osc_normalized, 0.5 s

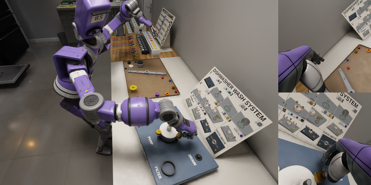R 644 -422 105, 1 0 -100, 100 5 1, 9, tips 11 47 117, 24 71 125, 6 71 126, -10 40 66. L 421 238 332, 0 0 -100, -100 0 0, 96, tips 15 12 123, 21 -106 124, 4 -106 125, -13 -107 122. Base. Camera 469 -828 730, -7 74 -66, 100 9 -1

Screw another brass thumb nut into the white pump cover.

[0.010, 0.007, 0.022, 0.000, 0.000, 0.000, -0.35, 0.041, -0.133, -0.013, 0.000, 0.000, 0.000, 0.000, 0.000, 0.000, 0.000, 0.000, 0.000, 0.000, 0.000, 0.000, 0.000, 0.000, 0.000, -1.00, 0.000, 0.000, 0.000, 0.000, 0.000, 0.000, 0.000, 0.000, 0.000, 0.000, 0.000, 0.000, 0.000, 0.000, 0.000]
